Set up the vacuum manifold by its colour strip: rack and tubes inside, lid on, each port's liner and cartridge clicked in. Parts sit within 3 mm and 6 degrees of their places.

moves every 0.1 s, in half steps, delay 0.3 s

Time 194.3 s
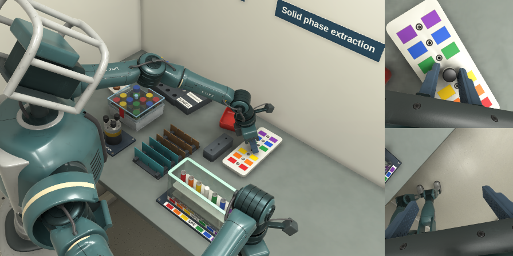C543 R541732389500600500532500405110e495701334 L571792542534594503509500400026e481717543

L499498502
L499484502
L500464500
L503430500
L501404498
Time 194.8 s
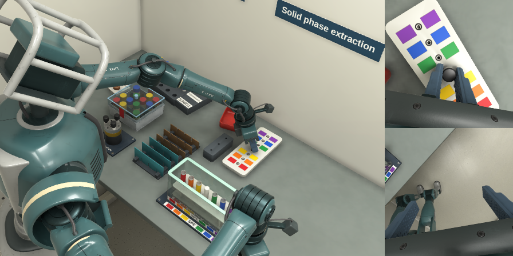C543 R541732389500600500532500405110e495701334 L571792542534594503509500400021e481717543

L498390496
L493394493500502500500
L486406478500506500500
L478424465500512500500e483446517
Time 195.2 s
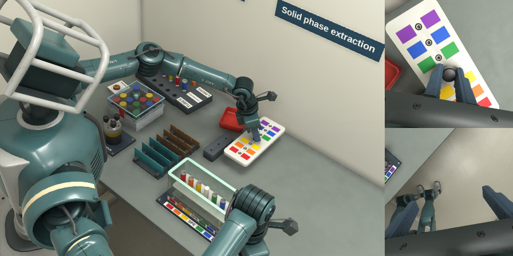C543 R541732389500600500532500405110e495701334 L571774542534594503510500400021e479706548

L475452460500524500500
L478474465500532500500
L476488461500536500500
L473492456498536499500
